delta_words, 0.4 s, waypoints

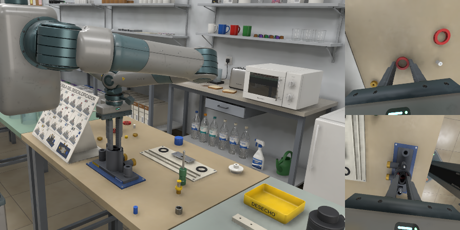R -202 475 1163, 0 100 0, -74 0 -68, 25. L -287 572 1633, 0 100 0, 73 0 68, 46. Base. Camera 590, 1 28 96, 100 -5 0

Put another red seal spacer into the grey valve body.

R up 1 open 25 L right 0 close 8 B500500500
